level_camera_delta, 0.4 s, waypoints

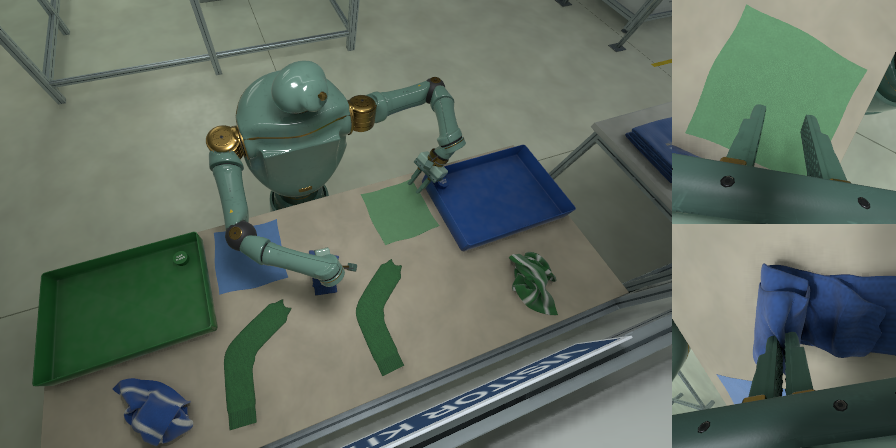R -8 1024 370, -10 89 43, 22 45 -87, 5. L 337 939 649, -36 90 -25, -57 0 82, 36. Base. Camera 1094, 4 89 46, 100 -4 0

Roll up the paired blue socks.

R504506485506500502499 L500500500 B500500500
